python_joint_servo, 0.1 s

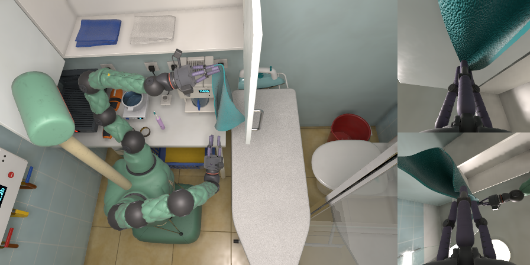R joints -17 45 22 104 113 100 4, 440 193 1099, 7 83 55, -99 10 -4, 34. L joints -20 -41 30 99 -117 26 -34, 477 276 1516, 97 14 20, 8 61 -79, 6. Torso joints 171. Camera 543 -349 2297, -13 43 -89, 99 5 -12
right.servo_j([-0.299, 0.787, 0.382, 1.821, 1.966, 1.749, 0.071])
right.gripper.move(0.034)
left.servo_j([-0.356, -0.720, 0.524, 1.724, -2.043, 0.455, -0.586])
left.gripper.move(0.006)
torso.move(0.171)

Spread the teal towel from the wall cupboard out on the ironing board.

right.servo_j([-0.306, 0.810, 0.382, 1.804, 1.977, 1.776, 0.101])
left.servo_j([-0.355, -0.721, 0.525, 1.724, -2.044, 0.451, -0.585])
left.gripper.move(0.000)
